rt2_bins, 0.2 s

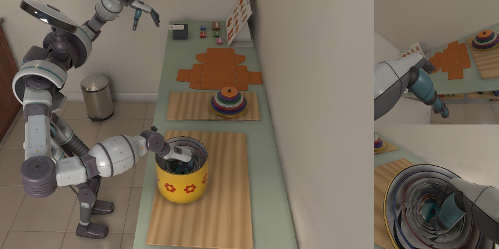R 679 -356 123, 0 10 -99, 100 6 1, 33, tips 22 21 153, 22 95 155, 9 54 92. L 404 555 370, 0 0 -100, -92 -38 0, 119, tips 21 14 152, 30 -130 154, 6 -130 154. Base. Camera 796 -1473 1373, -6 75 -66, 100 6 -2

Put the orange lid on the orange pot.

0 128 128 149 128 128 128 184 127 129 128 128 128 128 128 128 128 128 128 128 128 128 128 0 128 128 128 128 128 128 128 128 128 128 128 128
